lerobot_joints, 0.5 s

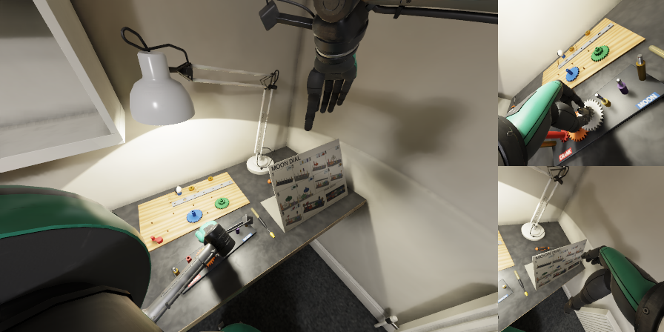R joints 119 9 -88 83 -100 89 -106, 489 86 524, 0 0 -100, 100 0 0, 96, tips 15 -12 123, 21 106 124, 4 106 125, -13 107 122, -28 104 102. L joints -24 12 -6 124 -29 -87 74, 304 305 70, 0 2 -100, -45 -89 -2, 8, tips 16 -31 125, 15 -63 126, 7 -45 66, -10 -42 59, -22 -41 53. Torso joints 342. Base. Camera 94 41 672, 69 38 -62, 47 -88 -2
{"right_j1.pos": 118.6, "right_j2.pos": 8.8, "right_j3.pos": -88.0, "right_j4.pos": 82.8, "right_j5.pos": -100.4, "right_j6.pos": 89.2, "right_j7.pos": -106.0, "right_grip.pos": 100, "right_thumb_x.pos": 14.9, "right_thumb_y.pos": -12.0, "right_thumb_z.pos": 123.1, "right_index_x.pos": 21.1, "right_index_y.pos": 105.6, "right_index_z.pos": 124.2, "right_middle_x.pos": 3.9, "right_middle_y.pos": 106.3, "right_middle_z.pos": 125.3, "right_ring_x.pos": -12.6, "right_ring_y.pos": 106.7, "right_ring_z.pos": 121.6, "right_little_x.pos": -28.2, "right_little_y.pos": 104.4, "right_little_z.pos": 102.2, "left_j1.pos": -23.9, "left_j2.pos": 11.8, "left_j3.pos": -6.3, "left_j4.pos": 124.1, "left_j5.pos": -29.0, "left_j6.pos": -86.9, "left_j7.pos": 73.8, "left_grip.pos": 8, "left_thumb_x.pos": 16.1, "left_thumb_y.pos": -31.2, "left_thumb_z.pos": 124.8, "left_index_x.pos": 15.4, "left_index_y.pos": -63.4, "left_index_z.pos": 125.7, "left_middle_x.pos": 6.6, "left_middle_y.pos": -44.8, "left_middle_z.pos": 65.9, "left_ring_x.pos": -10.1, "left_ring_y.pos": -41.8, "left_ring_z.pos": 58.9, "left_little_x.pos": -21.6, "left_little_y.pos": -40.8, "left_little_z.pos": 53.3, "t1.pos": 342.2, "forward.pos": 0.0, "left.pos": 0.0, "turn_left.pos": 0.0}

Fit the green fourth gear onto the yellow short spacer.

{"right_j1.pos": 118.6, "right_j2.pos": 8.8, "right_j3.pos": -88.0, "right_j4.pos": 82.9, "right_j5.pos": -100.4, "right_j6.pos": 89.2, "right_j7.pos": -106.0, "right_grip.pos": 100, "right_thumb_x.pos": 14.9, "right_thumb_y.pos": -12.0, "right_thumb_z.pos": 123.1, "right_index_x.pos": 21.1, "right_index_y.pos": 105.6, "right_index_z.pos": 124.3, "right_middle_x.pos": 3.9, "right_middle_y.pos": 106.3, "right_middle_z.pos": 125.3, "right_ring_x.pos": -12.6, "right_ring_y.pos": 106.7, "right_ring_z.pos": 121.6, "right_little_x.pos": -28.2, "right_little_y.pos": 104.3, "right_little_z.pos": 102.2, "left_j1.pos": -23.9, "left_j2.pos": 11.8, "left_j3.pos": -6.3, "left_j4.pos": 124.1, "left_j5.pos": -29.0, "left_j6.pos": -86.9, "left_j7.pos": 73.8, "left_grip.pos": 16, "left_thumb_x.pos": 15.1, "left_thumb_y.pos": -25.6, "left_thumb_z.pos": 124.8, "left_index_x.pos": 15.1, "left_index_y.pos": -67.3, "left_index_z.pos": 125.7, "left_middle_x.pos": 6.6, "left_middle_y.pos": -43.8, "left_middle_z.pos": 73.9, "left_ring_x.pos": -10.0, "left_ring_y.pos": -41.7, "left_ring_z.pos": 63.9, "left_little_x.pos": -21.7, "left_little_y.pos": -39.6, "left_little_z.pos": 59.0, "t1.pos": 342.2, "forward.pos": -0.1, "left.pos": 0.1, "turn_left.pos": 0.0}
